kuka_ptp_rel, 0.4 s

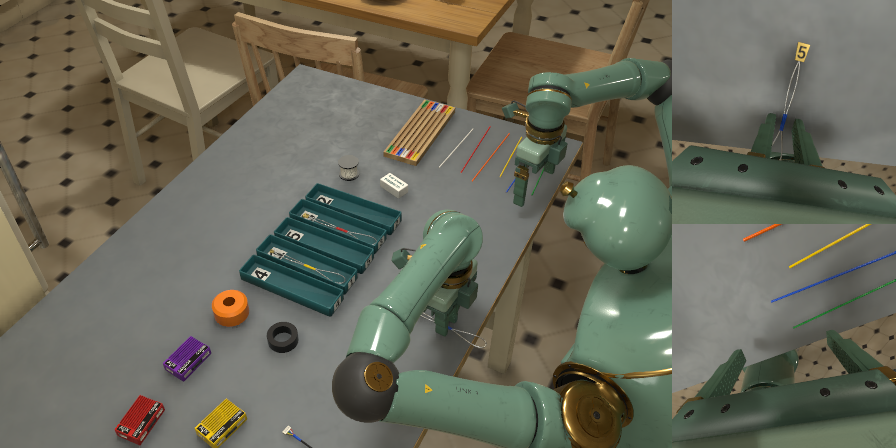R joints 151 52 -94 118 -106 124 -156, 504 -219 51, 0 -1 -100, 0 -100 1, 110. L joints 147 43 -92 127 153 -111 125, 463 150 12, -1 1 -100, 8 -100 -1, 24. Torso joints 33. Camera 52 844 1032, 49 -52 -70, -76 -64 -6

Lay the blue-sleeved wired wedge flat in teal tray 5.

R: PTP_REL {A1 0.06, A2 -0.01, A3 0.02, A4 0.00, A5 0.01, A6 0.05, A7 0.00}
L: PTP_REL {A1 0.15, A2 0.33, A3 0.09, A4 0.08, A5 0.03, A6 -0.02, A7 -0.14}
L: GRIP(0.0)
